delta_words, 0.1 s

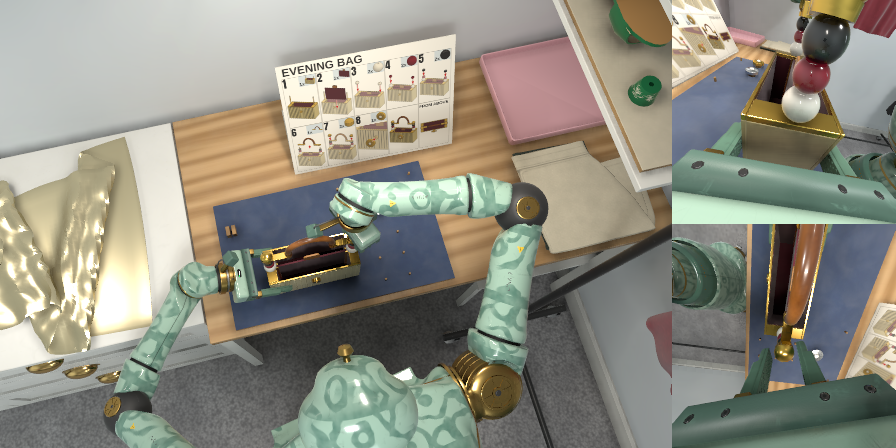R 39 1173 361, 0 100 -1, -57 1 82, 35. L -122 1312 322, 92 33 22, 23 0 -97, 80. Base. Camera 1386, 0 95 31, 100 0 0

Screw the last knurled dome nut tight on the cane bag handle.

R right 1 down 1 away 1 tipaway 0 close 35 L right 0 tipaway 0 close 9 B500500500
